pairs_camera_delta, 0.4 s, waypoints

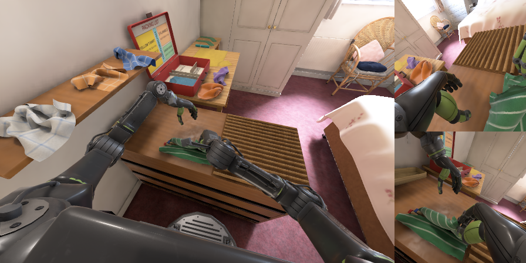R 16 62 584, -29 46 84, 19 -84 52, 0, tips 15 47 121, 21 58 126, 4 54 124, -13 51 122, -27 53 109. L -46 -61 689, 12 76 64, -84 42 -34, 60, tips 15 -9 125, 21 -84 125, 3 -85 125, -13 -84 122, -28 -87 109. Base. Head 12 50. Camera 1308, 0 -64 -77

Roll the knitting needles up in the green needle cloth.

R: position x=-13 y=+27 z=-10 rotation rx=+6.1 ry=+3.4 rz=-0.9 thumb thumb_x=+3 thumb_y=+17 thumb_z=-8 index index_x=-1 index_y=-17 index_z=-7 middle middle_x=+1 middle_y=-3 middle_z=-2 ring ring_x=+0 ring_y=+0 ring_z=+0 little little_x=+0 little_y=+0 little_z=+0 | L: position x=+1 y=+8 z=-1 rotation rx=-0.1 ry=-1.2 rz=-1.6 grip=+1 thumb thumb_x=+0 thumb_y=-1 thumb_z=+0 index index_x=+0 index_y=+1 index_z=+0 middle middle_x=+0 middle_y=+0 middle_z=+0 ring ring_x=+0 ring_y=+0 ring_z=+0 little little_x=+0 little_y=+1 little_z=+0 | base forward=+0 left=+0 turn_left=+0.0 | head pan=-0.1 tilt=+0.0
